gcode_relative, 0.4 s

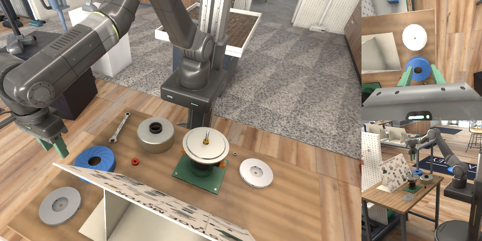R 702 -143 164, -1 0 -100, 1 -100 0, 48. Base. Camera 884 291 614, -67 -28 -69, -42 91 4

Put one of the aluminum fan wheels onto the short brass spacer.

G91 G1 X57.5 Y-9.8 Z-70.8
